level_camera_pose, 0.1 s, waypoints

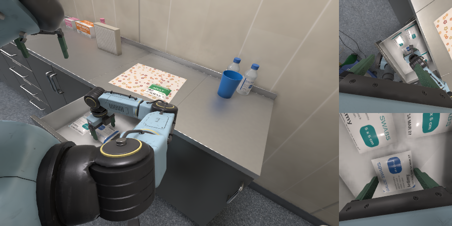R -251 631 522, 0 100 1, 54 -1 84, 98. L -402 270 547, 0 100 0, 97 0 22, 110. Camera 656, 8 67 74, 99 -12 0
R437658381500600501554499584098 L400568387500600500597500522110

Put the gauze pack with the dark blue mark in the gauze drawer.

R437660381500600501554499584110
